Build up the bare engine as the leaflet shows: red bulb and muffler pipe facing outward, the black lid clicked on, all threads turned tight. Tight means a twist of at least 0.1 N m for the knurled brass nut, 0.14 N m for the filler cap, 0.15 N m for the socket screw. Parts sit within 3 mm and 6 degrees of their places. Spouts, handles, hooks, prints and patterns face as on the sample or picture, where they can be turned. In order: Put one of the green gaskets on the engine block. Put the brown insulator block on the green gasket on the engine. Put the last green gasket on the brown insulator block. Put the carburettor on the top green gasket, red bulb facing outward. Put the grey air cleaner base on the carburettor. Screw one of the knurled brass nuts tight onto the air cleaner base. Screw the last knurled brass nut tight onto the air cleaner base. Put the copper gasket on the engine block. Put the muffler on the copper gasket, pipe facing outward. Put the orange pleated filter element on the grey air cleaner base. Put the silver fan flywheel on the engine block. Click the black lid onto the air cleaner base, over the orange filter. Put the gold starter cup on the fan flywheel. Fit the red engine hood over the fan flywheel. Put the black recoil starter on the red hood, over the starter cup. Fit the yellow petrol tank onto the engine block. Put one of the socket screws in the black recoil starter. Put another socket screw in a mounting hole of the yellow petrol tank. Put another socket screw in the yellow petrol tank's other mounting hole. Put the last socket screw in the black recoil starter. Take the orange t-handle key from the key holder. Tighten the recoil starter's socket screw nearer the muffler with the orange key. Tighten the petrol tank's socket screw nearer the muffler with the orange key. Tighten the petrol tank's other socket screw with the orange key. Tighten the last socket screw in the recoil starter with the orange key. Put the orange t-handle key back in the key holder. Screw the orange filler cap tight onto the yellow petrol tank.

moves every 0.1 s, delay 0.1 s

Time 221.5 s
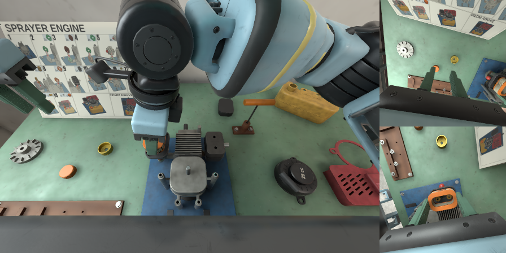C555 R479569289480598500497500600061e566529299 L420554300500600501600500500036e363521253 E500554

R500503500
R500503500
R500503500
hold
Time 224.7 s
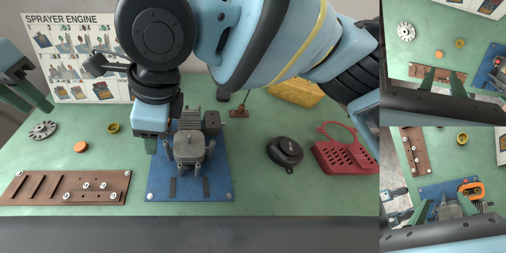C554 R479566290479598500497499600068e566528302 L420553301500600502600500500036e363522255 E500554

hold
hold
hold
hold
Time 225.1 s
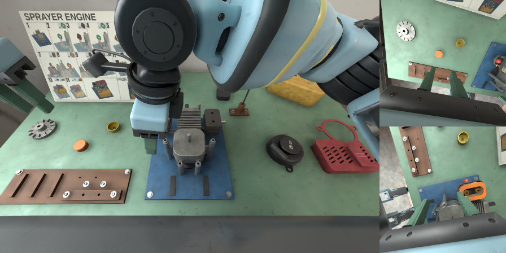C555 R479566289479598500497500600068e566528298 L420554300500600501600500500036e363521252 E500554

hold
hold
R503490501 L491507504500497500500
R510480500 L481514507500493500500
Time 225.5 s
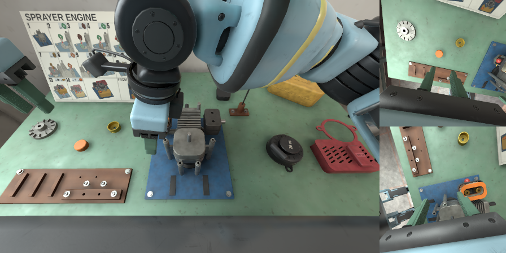C555 R480566289479598499497500600068e566528299 L419554301500600501600500500036e363521252 E500554

R527483502500500498500 L470523511500490500500
R544491504500500497500 L463529515500487500500
R552495506500500497500 L460532516500486500500
R554497505500499496500e546500490 L459531516500486500503
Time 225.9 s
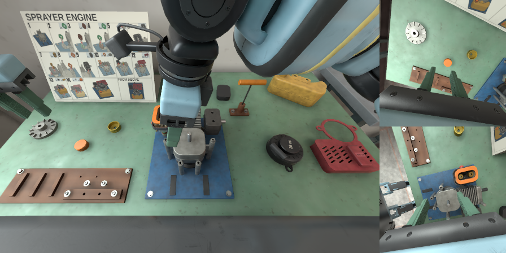C555 R494559291482598500497500600068e576526298 L406565306500600501599500517036e360527247 E500554

R554498505500499496500e545499487 L458532516500486500500
R554497505500500496500 L458532516500486500500
R554498505499500496500 L459531516500485500500
R554498505499500496500 L461529516500486501500
